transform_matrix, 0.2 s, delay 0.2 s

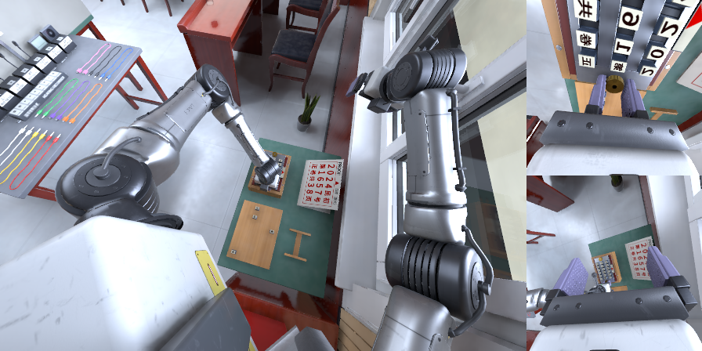R 632 206 517, 35 45 -82, 57 -80 -19, 94. L 343 262 99, -1 0 -100, 66 -75 -1, 27. Base. Head 57 68. Camera 190 48 876, 20 31 -93, 84 -54 0
right matrix: 0.742 0.574 0.346 0.632 0.405 -0.796 0.451 0.206 0.534 -0.195 -0.823 0.517; gripper: 0.094
left matrix: 0.751 0.660 -0.009 0.343 0.660 -0.751 0.003 0.262 -0.005 -0.008 -1.000 0.099; gripper: 0.027
base: 0.000 0.000 0.000
head: 0.998 1.188

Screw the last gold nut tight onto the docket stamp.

right matrix: 0.742 0.574 0.347 0.633 0.405 -0.795 0.451 0.206 0.534 -0.194 -0.823 0.518
left matrix: 0.757 0.654 0.000 0.361 0.654 -0.757 -0.002 0.284 -0.001 0.001 -1.000 0.099; gripper: 0.026
